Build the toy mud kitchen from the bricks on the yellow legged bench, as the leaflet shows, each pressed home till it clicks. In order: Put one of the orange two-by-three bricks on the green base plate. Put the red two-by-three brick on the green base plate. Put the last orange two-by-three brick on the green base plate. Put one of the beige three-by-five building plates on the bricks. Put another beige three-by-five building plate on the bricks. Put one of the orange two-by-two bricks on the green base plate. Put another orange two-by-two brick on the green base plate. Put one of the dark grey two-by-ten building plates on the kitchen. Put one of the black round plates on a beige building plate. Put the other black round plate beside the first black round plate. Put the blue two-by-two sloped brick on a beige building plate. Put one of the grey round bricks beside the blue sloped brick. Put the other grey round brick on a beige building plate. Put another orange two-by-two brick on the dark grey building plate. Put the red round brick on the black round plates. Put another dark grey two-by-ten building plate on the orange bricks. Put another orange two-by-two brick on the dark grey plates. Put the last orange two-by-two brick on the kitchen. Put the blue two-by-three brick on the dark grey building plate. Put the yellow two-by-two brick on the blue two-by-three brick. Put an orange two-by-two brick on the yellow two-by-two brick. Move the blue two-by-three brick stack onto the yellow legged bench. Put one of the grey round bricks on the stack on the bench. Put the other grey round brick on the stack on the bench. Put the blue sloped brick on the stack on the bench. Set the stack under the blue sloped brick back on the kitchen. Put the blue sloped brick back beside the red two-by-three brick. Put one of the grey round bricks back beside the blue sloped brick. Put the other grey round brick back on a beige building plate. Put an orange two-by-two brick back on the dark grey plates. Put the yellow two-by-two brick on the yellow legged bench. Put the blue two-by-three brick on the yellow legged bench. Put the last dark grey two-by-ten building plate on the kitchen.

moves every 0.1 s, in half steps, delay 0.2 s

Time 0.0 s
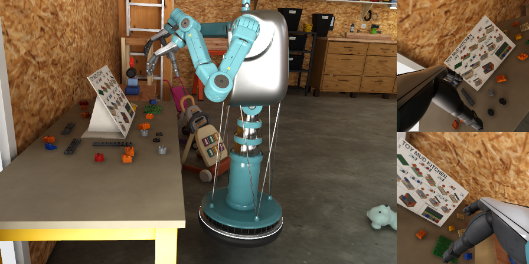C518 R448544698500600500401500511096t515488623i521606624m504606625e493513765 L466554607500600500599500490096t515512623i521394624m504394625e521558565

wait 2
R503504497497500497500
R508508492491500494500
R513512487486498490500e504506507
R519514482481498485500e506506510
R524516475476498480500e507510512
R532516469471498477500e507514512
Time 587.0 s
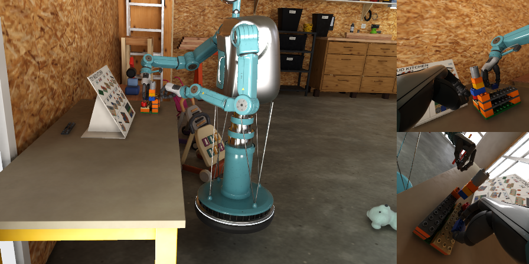C518 R429609740498600500501500400026t515527624i521568625m504568625e491560790 L460597698453564561581558502000t511459622i521452625m504449626e558587624

hold
hold
hold
R500508502500498500500
R500516502498496500500
R500514500
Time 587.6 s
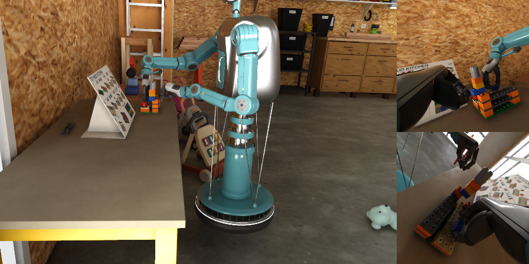C518 R429610740498600501503501400026t515527624i521568625m504568625e491560790 L460597698453564561581558502000t511459622i521452625m504449626e558587623

R500508500
R500506498
hold
R500504500
hold
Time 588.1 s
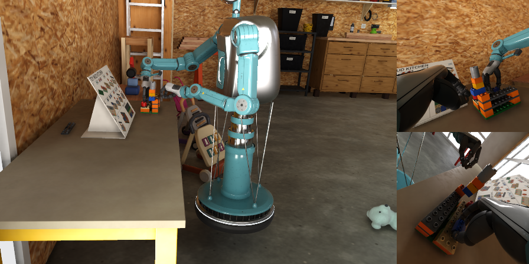C518 R429613740498600500504500400026t516527624i521568625m504568625e491560789 L460597698453564561581558502000t511459622i521452625m504449626e558587623

hold
R500502498
hold
R498502498
hold
R500502498
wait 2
R500508500t502525492i499483495m500492498
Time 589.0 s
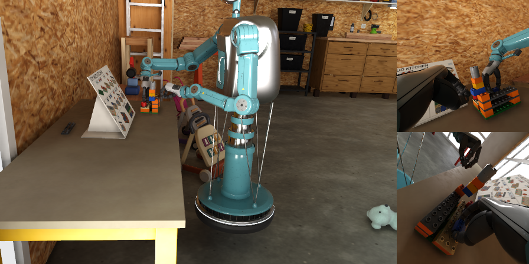C518 R428613740498600500504500400026t516527624i521568625m504568625e491560788 L460597698453564561581558502000t511459622i521452625m504449626e558587623

R500514500t502527490i499482494m500491497
R500520500t502528490i499481494
R500524500
R500526500
hold
hold
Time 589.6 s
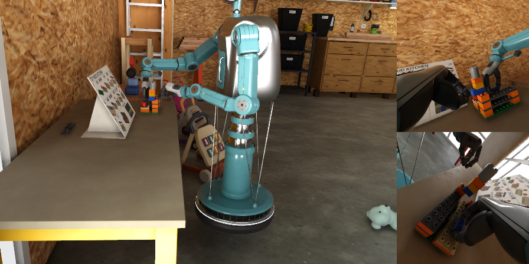C518 R428614740497600500504500400025t516527624i521567625m504568624e491560788 L460597698453564561581558502000t511459622i521452625m504449626e558587624

R500530502
R500534502
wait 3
R500518502t501515496i499491498m500496499
R500504502t500501500i500500501m500499500
R500500502t500499500i500501500m500501500
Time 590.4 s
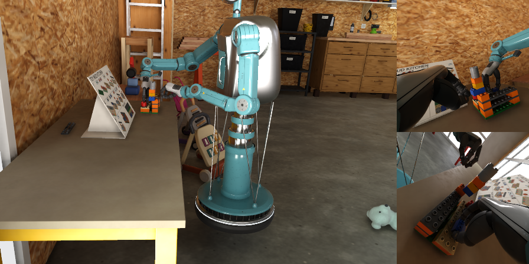C518 R428614740497600500505500400025t516527624i522567625m504568624e490560788 L460597698453564561581558502000t511459622i521452625m504449626e558587624

Rt500499500i500501500m500502500
R500502500500500500500t500499500i500502500m500502500
R500502500t500498500i500502500m500503500
Rt500494500i500505500m500504500
R500500500i500506500
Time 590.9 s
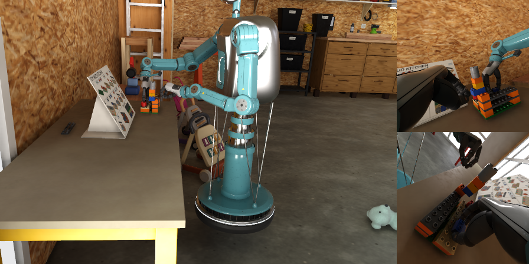C518 R428614740498600500505500400031t516524624i521570625m504570625e491561788 L460597698453564561581558502000t511459622i521452625m504449626e558587623

R500488500t499497500i500507500
R500476500500500498500t499504500i500499500m500498500
R504470502t499510500i500490500m500492500
R508472502500500496500t500512500i500488500m500489500
Rt500510500i500488500m500489500
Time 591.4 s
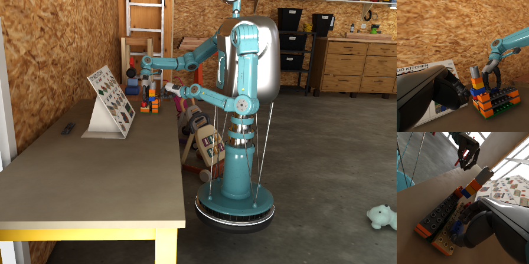C518 R429610740499600500505500400037t515522624i521574625m504573625e490560789 L460597698453564561581558502000t511459622i521452625m504449626e558587623

Rt501503499i500498499m500499500
Rt501513496i499491497m501497499
Rt500501500i500497500m500498500
Rt500504499i500496500m500497500
R500502500t501513495i500491497m500494498
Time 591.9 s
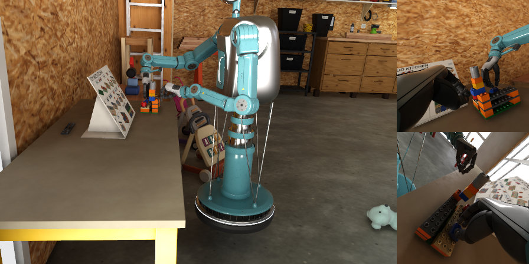C518 R430608740500600500505500400009t516537622i521560624m504563624e490559790 L460597698453564561581558502000t511459622i521452625m504449626e558587623

R500506500t500497501i500501500m500501500
R500510500t500505499i500497499m500498499
R500514500t499491504i500505503m500502502
R500514500t500500501i500500501m500499500
R500520500t500504499i500498500m500498500
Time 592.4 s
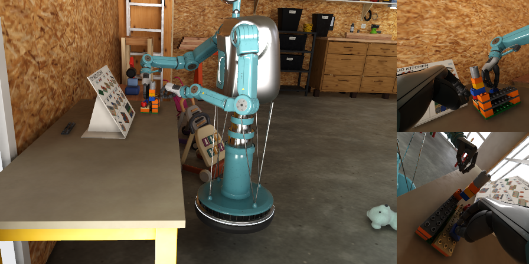C518 R430609740500600500505500400002t516540622i521556623m504559624e490559789 L460597698453564561581558502000t511459622i521452625m504449626e558587623

R500526500t500503499
R502532500t499501500i499500500m500499500
R502534504t499497501i500502501
R502536504t499496501i500503501m500501500
Rt499495502m500501501
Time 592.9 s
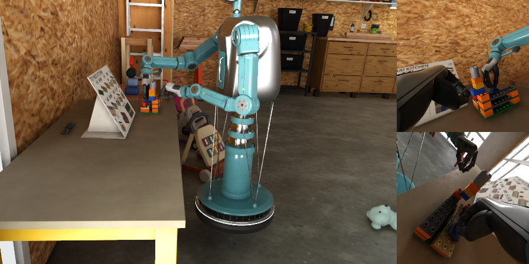C518 R429609739499600499505499400000t516542622i521554624m504557624e490559789 L460597698453564561581558502000t511459622i521452625m504449626e558587624

Rt499495502i500504502
hold
Rt499494502m500501500
R504536504i500505502
R504538504
Rt499494502
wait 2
R504514506
R504494506
R504488502
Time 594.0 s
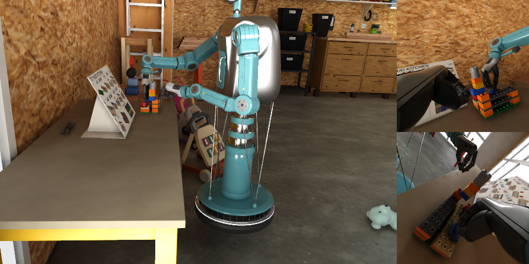C518 R429609739500600499505499400001t516541622i521553623m504559625e490560788 L460597698453564561581558502000t511459622i521452625m504449626e558587624

R502490494
R500500494t500498501i500502500
R500510498
R500514500
R500516500
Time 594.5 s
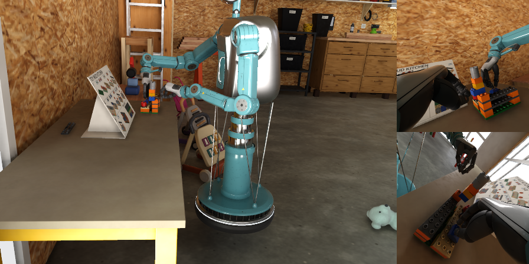C518 R430608739500600500505500400009t515535624i521559625m504559625e490559789 L460597698453564561581558502000t511459622i521452625m504449626e558587623

R500518500
R502524500
R502530500
R502532500
R502534498
